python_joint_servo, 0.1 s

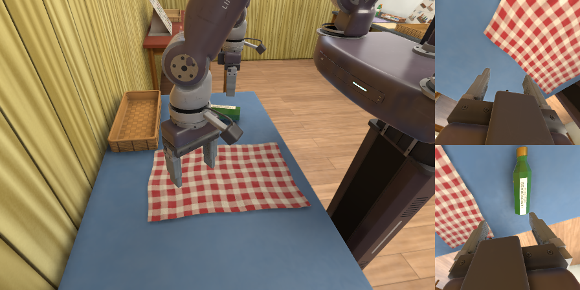R joints 16 23 39 108 1 10 -8, 351 -270 167, 0 0 -100, -15 -99 0, 91. L joints -8 44 20 86 0 30 -48, 492 126 171, 0 0 -100, -83 -56 0, 73. Torso joints 838. Base. Camera 491 468 509, -11 -77 -63, -99 12 3
right.servo_j([0.275, 0.395, 0.687, 1.882, 0.010, 0.174, -0.140])
right.gripper.move(0.091)
left.servo_j([-0.142, 0.776, 0.341, 1.502, 0.005, 0.520, -0.836])
left.gripper.move(0.073)
torso.move(0.838)
base.move(0.000, 0.000, 0.000)

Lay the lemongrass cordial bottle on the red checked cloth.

right.servo_j([0.326, 0.488, 0.698, 1.803, -0.017, 0.139, -0.137])
right.gripper.move(0.088)
left.servo_j([-0.116, 0.852, 0.329, 1.430, 0.005, 0.528, -1.018])
